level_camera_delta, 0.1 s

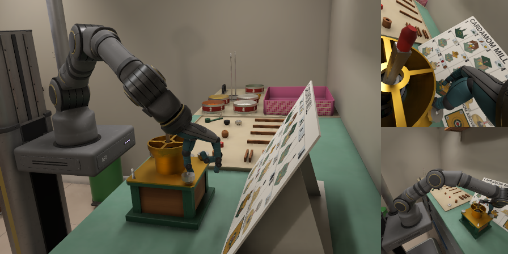R 13 284 634, 0 100 0, 97 0 23, 26, tips 19 12 105, 13 65 106, 5 37 62. Base. Camera 1203, -2 29 96, 100 6 0

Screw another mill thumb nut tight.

R503501483500500500495t492506499m500500500 B500500500
